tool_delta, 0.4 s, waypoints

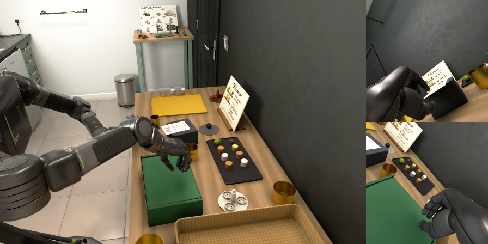R -42 576 687, 6 100 5, 87 -8 48, 10, tips 15 35 124, 21 59 125, 4 59 125, -13 60 122, -27 62 110. L -143 651 1012, 78 54 32, -50 84 -20, 14, tips 15 -26 124, 16 -67 126, 6 -44 74, -10 -40 66, -21 -39 60. Base. Camera 731, -1 51 86, 100 3 0

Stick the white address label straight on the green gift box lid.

R500500500500500500499t500500500i500499500m500501499r500500500l500500500 L502475541501499501499t500500500i500500500m500500500l500500500 B500500500
